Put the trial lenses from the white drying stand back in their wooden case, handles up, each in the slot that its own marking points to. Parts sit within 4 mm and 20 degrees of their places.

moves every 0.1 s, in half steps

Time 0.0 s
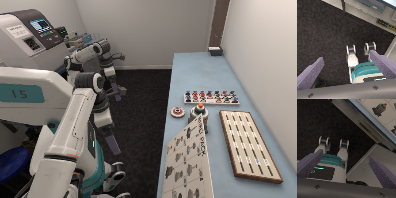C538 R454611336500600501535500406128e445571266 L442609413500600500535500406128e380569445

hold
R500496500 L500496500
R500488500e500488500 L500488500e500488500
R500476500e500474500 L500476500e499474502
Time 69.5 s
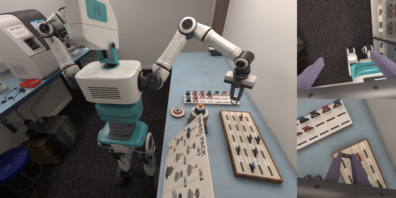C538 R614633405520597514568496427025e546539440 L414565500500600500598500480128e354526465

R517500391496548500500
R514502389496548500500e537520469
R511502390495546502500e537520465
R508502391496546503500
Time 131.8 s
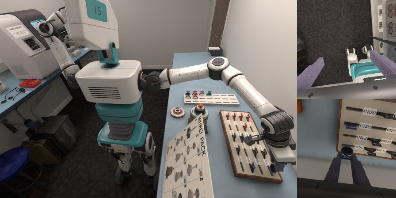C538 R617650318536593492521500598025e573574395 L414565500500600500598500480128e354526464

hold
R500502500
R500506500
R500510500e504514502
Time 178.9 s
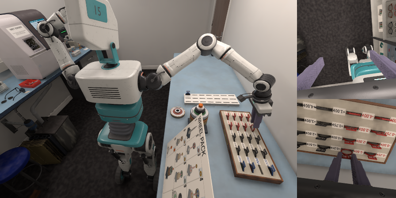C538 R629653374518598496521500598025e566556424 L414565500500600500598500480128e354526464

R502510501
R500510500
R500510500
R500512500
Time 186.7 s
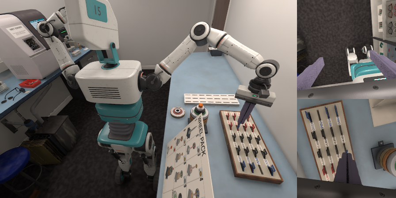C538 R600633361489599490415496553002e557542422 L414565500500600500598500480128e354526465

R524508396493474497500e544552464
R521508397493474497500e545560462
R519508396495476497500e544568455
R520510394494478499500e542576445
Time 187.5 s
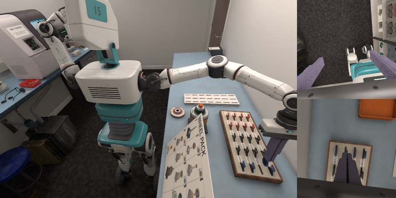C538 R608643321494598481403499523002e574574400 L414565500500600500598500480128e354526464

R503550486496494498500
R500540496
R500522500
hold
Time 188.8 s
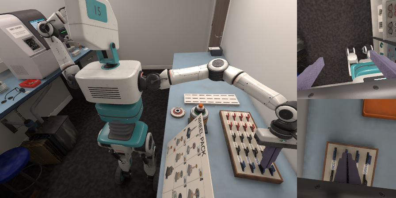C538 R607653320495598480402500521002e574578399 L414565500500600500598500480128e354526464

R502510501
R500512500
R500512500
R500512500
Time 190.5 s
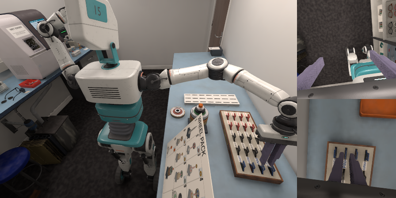C538 R607646321496598482404501528016e574577400 L414565500500600500598500480128e354526464

R495430529512534494500
R491432542512542493500
R487434554513548491500
R485436564516552490500
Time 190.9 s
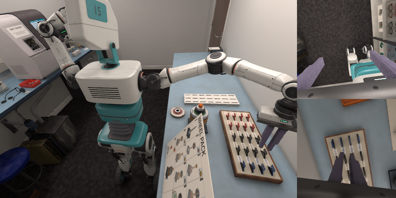C538 R605631331498600493419503558016e573571402 L414565500500600500598500480128e354526464

R482442565517552488500
R478446565518552486500
R472450562516552485500
R467452555515552483500
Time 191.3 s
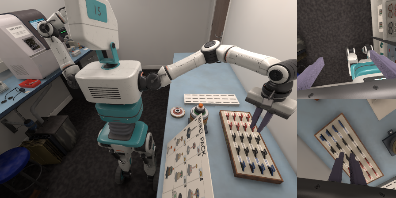C538 R599619345509600503449502586016e570561412 L414565500500600500598500480128e354526464

R461450548516552481500
R454448540514552480500
R448448530508552479500e480478550
R444450524504550478500
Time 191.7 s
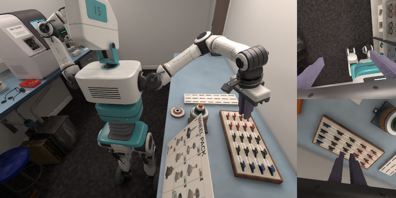C538 R589607353528596504487500599016e565553423 L414565500500600500598500480128e354526464

R440456518502548479500
R436462513499544479500
R437470512496540480500
R438476508494536484500
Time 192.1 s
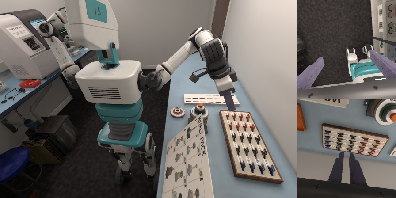C538 R575599356544589490521500598016e560551435 L414565500500600500598500480128e354526464

R441482507494532488500e495514533
R446488505494528490500
R468494502495516496500
hold
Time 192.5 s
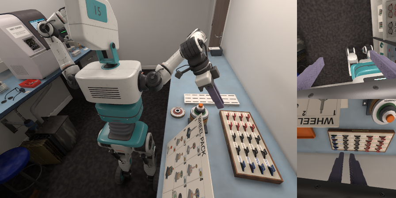C538 R566597358547586480537502593016e559553441 L414565500500600500598500480128e354526464

hold
hold
hold
hold
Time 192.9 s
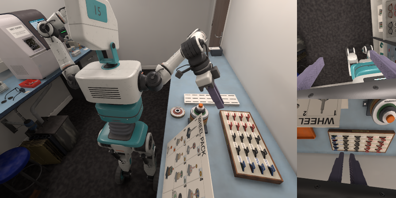C538 R566597357547586480537502593016e559554441 L414565500500600500598500480128e354526464

hold
R500500500
hold
hold
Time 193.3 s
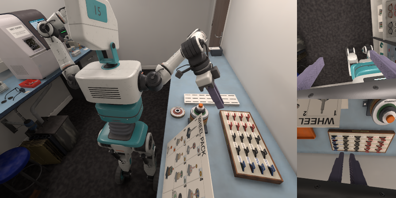C538 R566597357547586480537502593016e559554441 L414565500500600500598500480128e354526464

hold
hold
hold
hold
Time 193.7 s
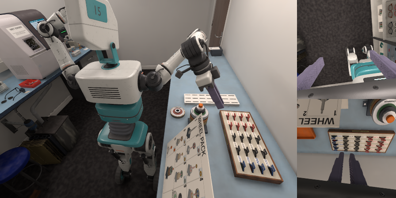C538 R566597357547586480537502593016e559554441 L414565500500600500598500480128e354526464

done
